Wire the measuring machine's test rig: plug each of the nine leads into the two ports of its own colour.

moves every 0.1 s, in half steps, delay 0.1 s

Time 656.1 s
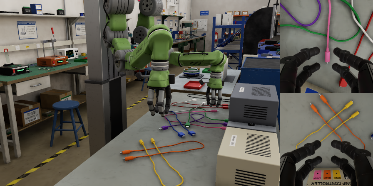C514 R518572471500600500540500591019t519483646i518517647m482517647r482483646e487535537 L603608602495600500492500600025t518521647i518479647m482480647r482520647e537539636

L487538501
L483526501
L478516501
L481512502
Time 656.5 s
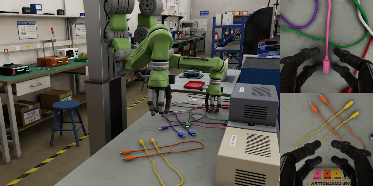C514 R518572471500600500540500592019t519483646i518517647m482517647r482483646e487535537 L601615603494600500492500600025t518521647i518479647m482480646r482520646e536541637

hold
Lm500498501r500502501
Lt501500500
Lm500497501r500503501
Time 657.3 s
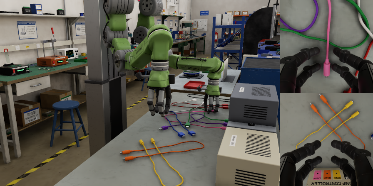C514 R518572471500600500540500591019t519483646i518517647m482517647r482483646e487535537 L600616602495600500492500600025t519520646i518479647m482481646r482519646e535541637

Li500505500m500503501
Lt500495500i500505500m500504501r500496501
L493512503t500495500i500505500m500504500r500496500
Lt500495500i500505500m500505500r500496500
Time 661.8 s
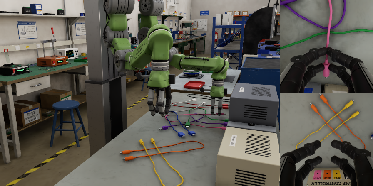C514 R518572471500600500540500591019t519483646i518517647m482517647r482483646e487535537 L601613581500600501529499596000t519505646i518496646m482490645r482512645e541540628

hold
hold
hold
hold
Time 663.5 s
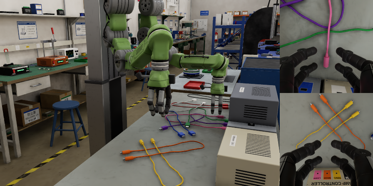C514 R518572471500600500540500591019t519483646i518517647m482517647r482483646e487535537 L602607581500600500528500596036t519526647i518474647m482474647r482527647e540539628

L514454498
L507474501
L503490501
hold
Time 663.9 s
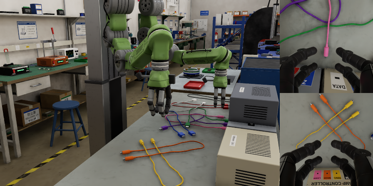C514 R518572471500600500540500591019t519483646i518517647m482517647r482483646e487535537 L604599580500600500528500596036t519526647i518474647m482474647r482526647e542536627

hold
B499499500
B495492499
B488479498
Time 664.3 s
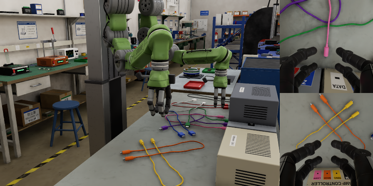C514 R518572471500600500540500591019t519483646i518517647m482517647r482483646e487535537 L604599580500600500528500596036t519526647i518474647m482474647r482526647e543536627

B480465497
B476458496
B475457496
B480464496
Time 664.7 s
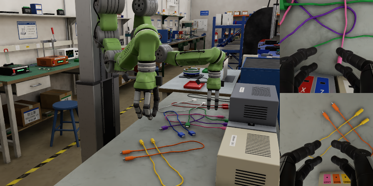C514 R503572461500600500541500591019t519483646i518517647m482517647r482483646e475535529 L591599569500600500529500596036t519526647i518474647m482474647r482526647e531536618

B487477498
L511504510
hold
hold
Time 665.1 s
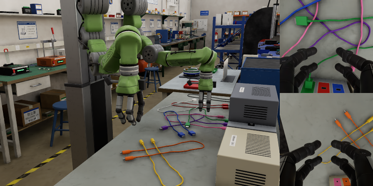C514 R493572455501600501542499591019t519483646i518517647m482517647r482483647e464535522 L582598562501600500529499596036t519526647i518474647m482474647r482526647e522536611

hold
hold
hold
hold
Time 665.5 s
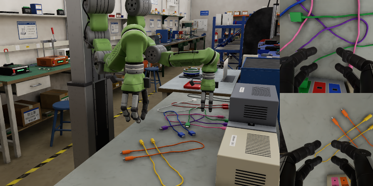C514 R496572456500600500542500591019t519483646i518517647m482517647r482483647e465535522 L584599564500600500529500596036t519526647i518474647m482474647r482526647e522536611

hold
hold
hold
L491500491500510500500t500499500i500502500m500501500r500498500
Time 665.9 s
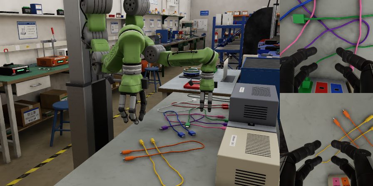C514 R495572455500600500542500591019t519483646i518517647m482517647r482483647e465535522 L583599563500600500529500596036t519526647i518474647m482474647r482526647e522536611

L478498477500520500500t500496499i500505499m500506499r500495499
L468496464500528500500t500499500i500502500m500501500r500498500
L465498459500534500500
L464498455500538500500
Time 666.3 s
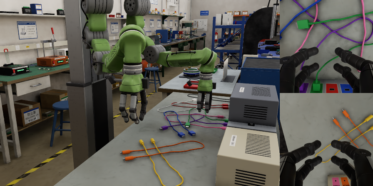C514 R495572456500600500542500591019t519483646i518517647m482517647r482483647e465535522 L579599558500600500543500590031t519524646i518477646m482477646r482524646e521536610

L464500455498538501500i500499500
L466498456498538501500
R499498503 L466498456498538501500
L464498457500536500500
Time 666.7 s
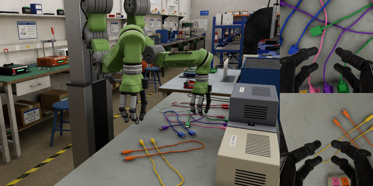C514 R495572456500600500542500591019t519483646i518517647m482517647r482483647e465535522 L572599548500600500566500575033t519525646i518476646m482476647r482524647e520536606

L462498456500536500500
L464498455498538501500
L464498455498538501500
L464498457498536501500
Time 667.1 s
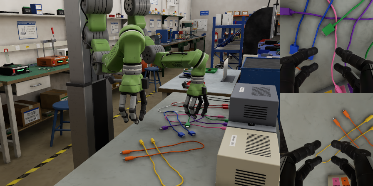C514 R495572455500600500542500591019t519483646i518517647m482517647r482483647e465535522 L565599538500600500584500555033t519525647i518475646m482475647r482524647e519536601

L465498459500536500500
L473498466500530500500
L479498474498522501500
L488498488
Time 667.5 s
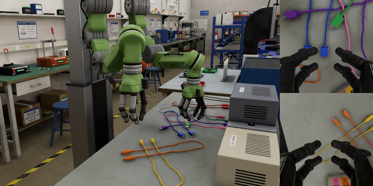C514 R495572455500600500542500591019t519483646i518517647m482517647r482483647e465535522 L558599530500600501594500534033t519525647i518475646m482475647r482524647e519535596

hold
hold
L499500503499500498500
L499500503
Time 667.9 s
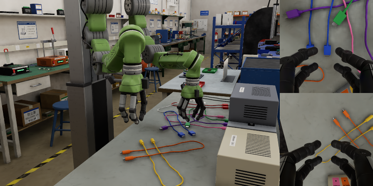C514 R495572455500600500542500591019t519483646i518517647m482517647r482483647e465535522 L557599529499600500595501531033t519525647i518475646m482475647r482524647e518534596

hold
L500502504
L499524512
L497548521
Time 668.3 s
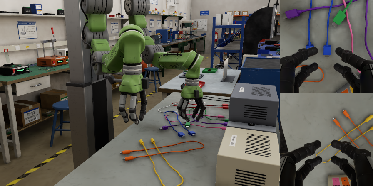C514 R495572455500600500542500591019t519483646i518517647m482517647r482483647e465535522 L557599529500600500595500531033t519525647i518475646m482475647r482524647e518535596

L497564526
L497564521
L497554512
L498540505
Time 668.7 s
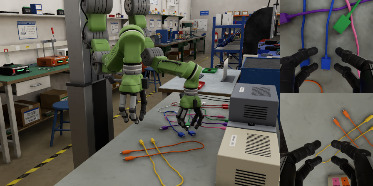C514 R495572456500600500542500591019t519483646i518517647m482517647r482483647e465535522 L557612533500600500595500531033t519525647i518475646m482475647r482524647e517538598

L498520501
hold
L497504504r500501500
hold
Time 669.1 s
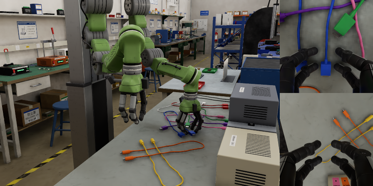C514 R495572455500600500542500591019t519483646i518517647m482517647r482483647e465535522 L557616533500600500595500531033t519525647i518476646m482476646r482524646e517540598

Lt500497500i500502500m500502500r500498500
Lt500495500i500504500m500505500r500496500
hold
Lt500495500i500504500r500496500
Lt500495500i500504500m500505500r500496500
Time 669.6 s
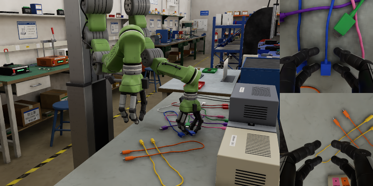C514 R495572455500600500542500591019t519483646i518517647m482517647r482483647e465535522 L557616533500600500595500531026t519521646i518479646m482480646r482521646e517540598

Lr500496500
Lt500495500i500504500m500504500r500496500
Lt500495500i500504500m500500501r500495500
Lt500495500r500501500
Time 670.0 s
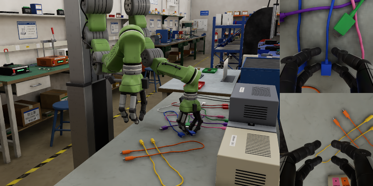C514 R495572455500600500542500591019t519483646i518517647m482517647r482483647e465535522 L557616533501600500595500531017t519516647i518483646m482482647r482518647e517540598

Lt500495500i500504501r500501500
Lt500495500i500504501m500499500
Lt500495500i500504500
Lt500495500i500505500m500499500
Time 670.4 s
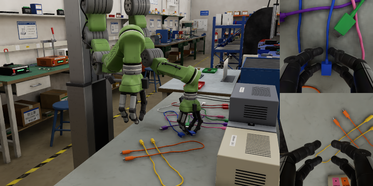C514 R495572455500600500542500591019t519483646i518517647m482517647r482483647e465535522 L557616533500600499595500531007t519510647i518486647m482482647r482519647e517540598

L500504504t500495500i500505500
Lt500495500i500505500
Lt500495500i500505500
Lt500494500i500506500
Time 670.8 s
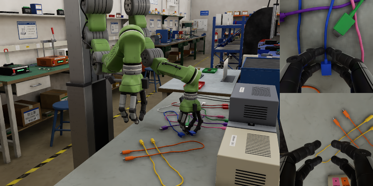C514 R495572455500600500542500591019t519483646i518517647m482517647r482483647e465535522 L557616533500600500595500531001t519506647i518489647m482481647r482519647e517539598

Li500507499
Lt500492496i500511495m500509497r500491497
Lt500479488i500529484m500527488r500473488
Lt500469479i500542470m500541476r500460477
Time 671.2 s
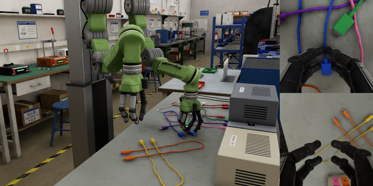C514 R495572456500600500542500591019t519483646i518517647m482517647r482483647e465535522 L557615533500600500595500531000t519505648i518489648m482483646r482517646e517539598

Lt500466476i500546465m500543472r500457472
Li500545466r500458473
Lt500470478i500542468
L497500504
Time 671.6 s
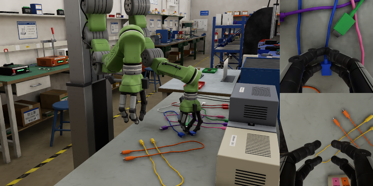C514 R495572455500600500542500591019t519483646i518517647m482517647r482483647e465535522 L557616533500600499595500531000t519501646i518493646m482484646r482515645e517540598

L497486504
L497470504
L499450503
L499440503
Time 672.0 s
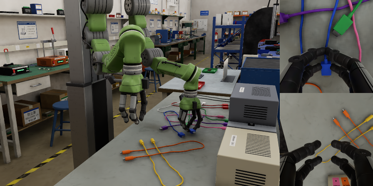C514 R495572455500600500542500591019t519483646i518517647m482517647r482483647e465535522 L557612533500600500595500531000t519502646i518492647m482484646r482515645e517539599

L499446503
L499460503
L499480503
hold
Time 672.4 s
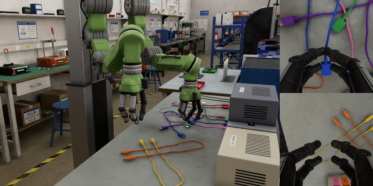C514 R495572456500600500542500591019t519483646i518517647m482517647r482483647e465535522 L557603533501600499595500531000t519502646i518492647m482484646r482515645e516537600

hold
hold
hold
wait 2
L509498529
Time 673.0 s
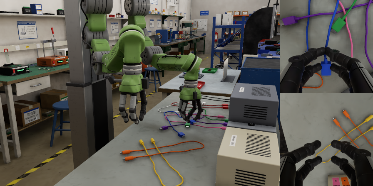C514 R495572455500600500542500591019t519483646i518517647m482517647r482483647e465535522 L557602533500600500595500531000t519502646i518492646m482484646r482515645e517537599

L519500560
L527500587
L534500601
L536500607
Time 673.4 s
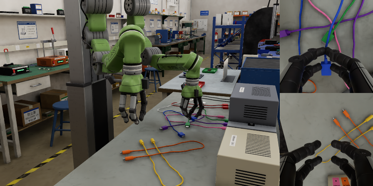C514 R495572455500600500542500591019t519483646i518517647m482517647r482483647e465535522 L561602546500600499595500531000t519502646i518492646m482484646r482515645e515539606

L537500608
L535500607e484514545
L535500607e484514541
L536500607e485510534
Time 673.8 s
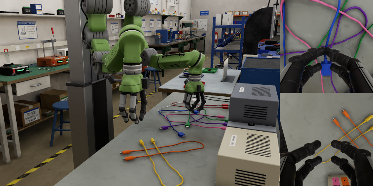C514 R495572456500600500542500591019t519483646i518517647m482517647r482483647e465535522 L569602568500600499595501531000t519502646i518492646m482484646r482515645e511541618

L537500608e487506528
L537500608e491504524
Re500498500 L537500608e495506518
L536500607
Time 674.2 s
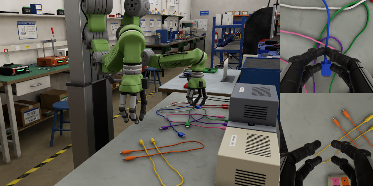C514 R495572456500600500542500591019t519483646i518517647m482517647r482483647e465535522 L576602590500600499595501531000t519502646i518492646m482484646r482515645e508543625

L535500607
L536500607
L537500604
L532500587
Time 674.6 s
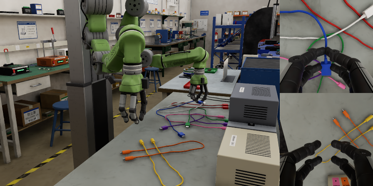C514 R495572456500600500542500591019t519483646i518517647m482517647r482483647e465535522 L584602611500600499595501531000t519502646i518492646m482484646r482515645e508544627

L523498564502498499500
L520498528502490499500
L521496497502482499500
L529496478502472499500
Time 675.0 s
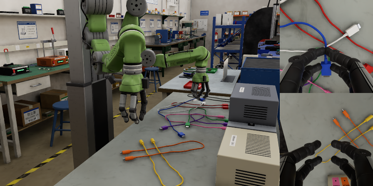C514 R495572456500600500542500591019t519483646i518517647m482517647r482483647e465535522 L588602622500600499594501534000t519502646i518492646m482484646r482515645e512544629

L535494471500466500500
L537494470500464500500
L537494470500464500500
L535494471500462500500
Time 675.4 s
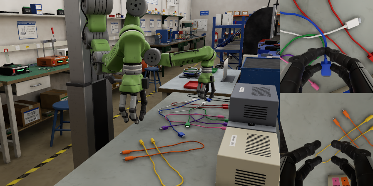C514 R495572456500600500542500591019t519483646i518517647m482517647r482483647e465535522 L596601616500600500583501556000t519502646i518492646m482484646r482515645e519542627

L535494471499462498500
L537494470499462498500
L537494470499464498500
L540496468497464499500
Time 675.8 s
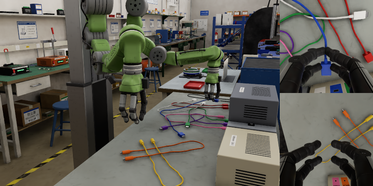C514 R495572456500600500542500591019t519483646i518517647m482517647r482483647e465535522 L604600609500600500564500577000t519502646i518492646m482484646r482515645e527539625

L541504470497466499500
L546520470499478498500
L547534474500490500500
L543532480
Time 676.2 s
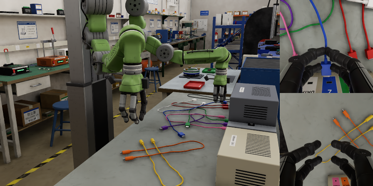C514 R495572456500600500542500591019t519483646i518517647m482517647r482483647e465535522 L612602604500600499549501587000t519502646i518492646m482484646r482515645e537536621

L534520484
L520508491
hold
hold
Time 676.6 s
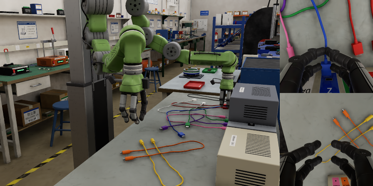C514 R495572456500600500542500591019t519483646i518517647m482517647r482483647e465535522 L620607600499600499547501588000t519502646i518492646m482484646r482515645e545533619

hold
L498498501499500498500
hold
hold
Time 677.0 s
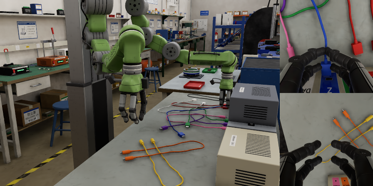C514 R495572456500600500542500591019t519483646i518517647m482517647r482483647e465535522 L620607600500600499547501588000t519502646i518492646m482484646r482515645e545533619

hold
hold
L502498504
L503498507
L505498506
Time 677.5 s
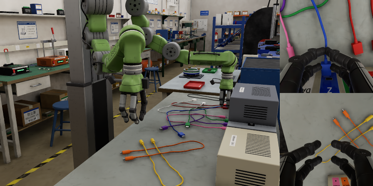C514 R495572456500600500542500591019t519483646i518517647m482517647r482483647e465535522 L620607600500600499547501588000t519502646i518492646m482484646r482515645e545533619

L504498505
L507496501
L508498498
L511498495
